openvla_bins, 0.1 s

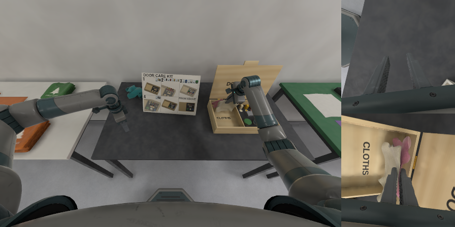R 404 -88 866, 0 26 97, 0 -97 26, 6. L -273 81 739, 0 62 78, -50 -68 54, 39. Base. Head 0 52. Camera 770, 0 -61 -79

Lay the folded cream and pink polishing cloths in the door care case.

128 128 128 128 128 128 12 128 128 128 128 128 128 77 128 128 128 128 128
